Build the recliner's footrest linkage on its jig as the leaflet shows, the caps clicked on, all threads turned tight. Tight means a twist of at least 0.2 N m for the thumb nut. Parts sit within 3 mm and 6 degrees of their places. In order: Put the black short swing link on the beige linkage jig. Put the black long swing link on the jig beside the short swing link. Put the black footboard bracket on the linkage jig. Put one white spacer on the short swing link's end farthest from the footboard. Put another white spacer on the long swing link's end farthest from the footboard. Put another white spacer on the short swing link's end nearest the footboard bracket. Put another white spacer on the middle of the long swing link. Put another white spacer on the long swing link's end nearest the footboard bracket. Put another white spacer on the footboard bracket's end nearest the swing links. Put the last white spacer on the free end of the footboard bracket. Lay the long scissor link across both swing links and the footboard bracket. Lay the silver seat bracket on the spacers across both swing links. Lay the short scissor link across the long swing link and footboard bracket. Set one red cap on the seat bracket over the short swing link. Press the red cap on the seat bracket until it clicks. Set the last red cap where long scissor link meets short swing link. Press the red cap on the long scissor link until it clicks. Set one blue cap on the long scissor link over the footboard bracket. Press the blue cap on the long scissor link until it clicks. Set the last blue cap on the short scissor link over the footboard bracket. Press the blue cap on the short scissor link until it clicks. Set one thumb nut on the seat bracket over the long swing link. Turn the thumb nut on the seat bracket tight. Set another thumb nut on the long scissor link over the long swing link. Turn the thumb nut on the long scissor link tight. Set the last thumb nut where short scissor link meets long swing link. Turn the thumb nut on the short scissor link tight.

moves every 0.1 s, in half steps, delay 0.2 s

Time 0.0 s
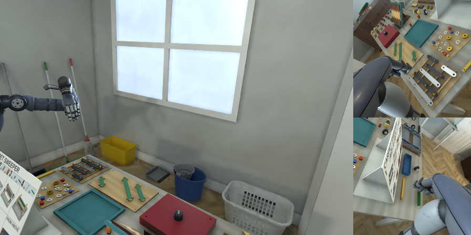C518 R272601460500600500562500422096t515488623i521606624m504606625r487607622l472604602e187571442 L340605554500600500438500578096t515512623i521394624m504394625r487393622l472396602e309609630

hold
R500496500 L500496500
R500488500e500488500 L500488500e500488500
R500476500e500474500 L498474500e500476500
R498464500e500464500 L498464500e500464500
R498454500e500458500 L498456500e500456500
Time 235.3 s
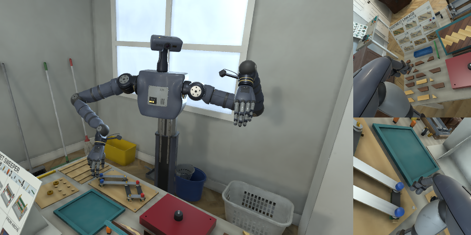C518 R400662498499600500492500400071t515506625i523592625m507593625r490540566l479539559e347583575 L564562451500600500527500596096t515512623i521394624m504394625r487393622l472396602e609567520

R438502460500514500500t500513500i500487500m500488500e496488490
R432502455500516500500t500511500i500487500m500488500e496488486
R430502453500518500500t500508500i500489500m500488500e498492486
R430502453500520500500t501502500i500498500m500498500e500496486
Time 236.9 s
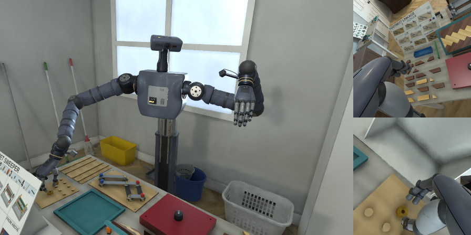C518 R352668467500600500452500412030t515524624i524570626m506570625r490540566l479539559e350585560 L564562451500600500527500596096t515512623i521394624m504394625r487393622l472396602e609567520

hold
hold
R500514502
R500528502
R500530502
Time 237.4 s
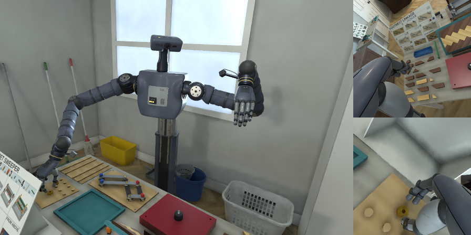C518 R352668467500600500452500412030t515524624i524570626m506570625r490540566l479539559e350585560 L564562451500600500527500596096t515512623i521394624m504394625r487393622l472396602e609567520

R500524502
R500512500
hold
R500500500
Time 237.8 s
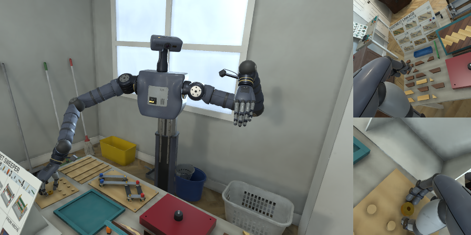C518 R352674467500600500452500412030t515524624i524570626m506570625r490540566l479539559e352588559 L564562451500600500527500596096t515512623i521394624m504394625r487393622l472396602e609567520

Rt500504500i500495500m500496500
Rt500505500i500494500m500495500
Ri500494500m500495500
Rt500504500i500494500m500495500
Rt500499500i500499500m500495500
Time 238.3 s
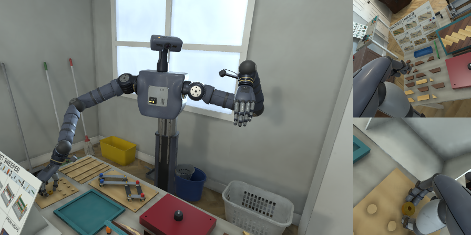C518 R352674467500600500452500412022t515528624i524565626m506565625r490540566l479539559e352588559 L564562451500600500527500596096t515512623i521394624m504394625r487393622l472396602e609567520

Rt501503499i499497499m500499499
Rt501509497i499496498m500498498r500500498l500500499
Rt501513497i499495498m500497498r500500497l501500497
hold
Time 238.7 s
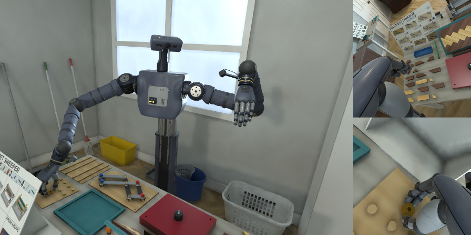C518 R352674467500600500452500412020t515528624i524563626m506564625r490540565l479539559e352588559 L564562451500600500527500596096t515512623i521394624m504394625r487393622l472396602e609567520

Ri499494499r500500497l501501497
Ri499494498m500495498r500500497
Ri499493498l500500498
Rr500500497l500500498
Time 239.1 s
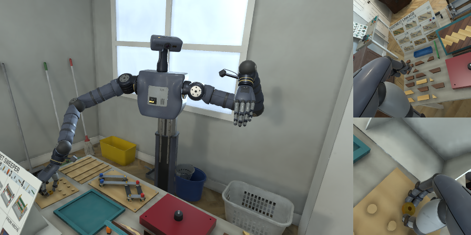C518 R352674467500600500452500412019t515529624i524563626m506564625r490540562l479540556e352588559 L564562451500600500527500596096t515512623i521394624m504394625r487393622l472396602e609567520

R500498500t501511497l500500498
R500484500t501512497r500501497l500501498e494486502
R502468500498498500500l500501498e488478504
R516456500498494500500
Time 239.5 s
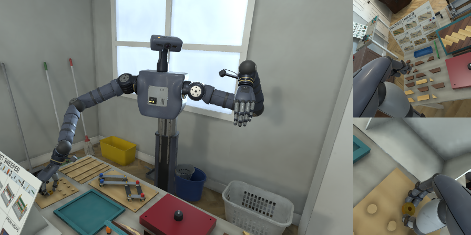C518 R352674467500600500452500412019t515529624i524563625m506564625r490540559l479540553e351587559 L564562451500600500527500596096t515512623i521394624m504394625r487393622l472396602e609567520

R536452498500488500500r499501499l500501499
R562462496502480500500
R588478495502470500500
R604492495500464500500r500501499
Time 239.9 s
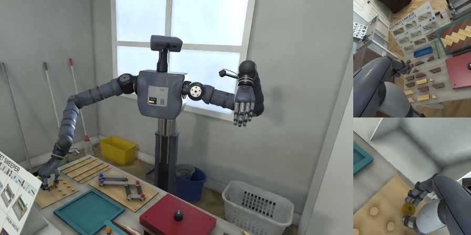C518 R357665467500600499458499409019t515529624i524563625m506564625r490542557l478541551e349583560 L564562451500600500527500596096t515512623i521394624m504394625r487393622l472396602e609567520

R608498495500464500500
R608502495500464498500e512508472
R608500495500464498500e514506466
R608500495500464500500
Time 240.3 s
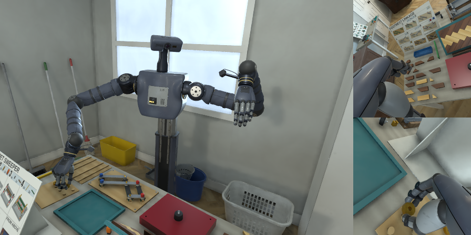C518 R383663465500600500486500401019t515529624i524563625m506564625r490542556l478542551e351585556 L564562451500600500527500596096t515512623i521394624m504394625r487393622l472396602e609567520

R608500495500462500500
R608500495500462500500
R608500495500464500500
R608500495500464500500e530508448
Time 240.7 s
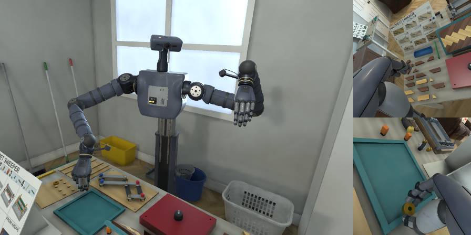C518 R404663464499600500511500401019t515529624i524563625m506564625r490542556l478542551e356588548 L564562451500600500527500596096t515512623i521394624m504394625r487393622l472396602e609567520

R608498495500464498500e532504444
R608500495500464498500e538506442
R606500495500464500500
R598500495500466500500
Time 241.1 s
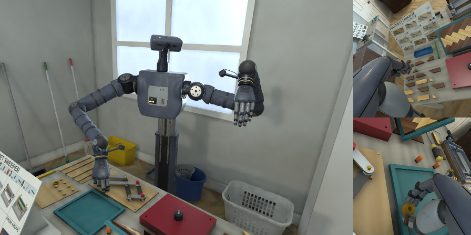C518 R431663463500600500541500409019t515529624i524563625m506564625r490542556l478542551e363590536 L564562451500600500527500596096t515512623i521394624m504394625r487393622l472396602e609567520

R586502495500472500500
R564506498500480500500
R538510498500490498500
R516508500
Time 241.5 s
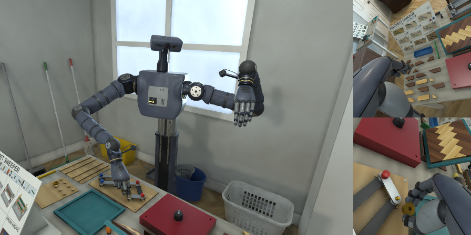C518 R448664462499600500558500419019t515529624i524563625m506564625r490542556l478542551e373591526 L564562451500600500527500596096t515512623i521394624m504394625r487393622l472396602e609567520

hold
R500498500500500500500
hold
R500500500
